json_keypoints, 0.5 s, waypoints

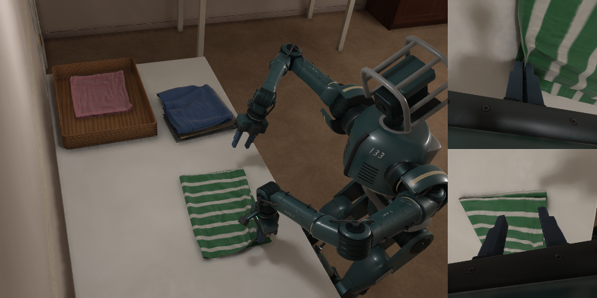R 404 -302 903, 31 0 -95, -95 0 -31, 45. L 461 45 806, 0 0 -100, 1 -100 0, 3. Base. Camera 1008 939 2097, -30 -69 -66, -94 34 7
{"right": {"points": [366.6, -302.1, 1017.1, 434.5, -302.3, 913.0, 372.8, -302.4, 892.9]}, "left": {"points": [460.8, 45.5, 925.8, 461.4, 34.1, 805.9, 461.3, 56.7, 805.8]}, "base": [0.0, 0.0, 0.000]}

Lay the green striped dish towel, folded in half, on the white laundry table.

{"right": {"points": [366.7, -302.1, 1017.1, 434.6, -302.2, 912.9, 372.8, -302.4, 892.9]}, "left": {"points": [454.0, 62.0, 927.0, 454.1, 38.9, 808.8, 454.0, 58.8, 806.6]}, "base": [0.2, -0.1, 0.000]}
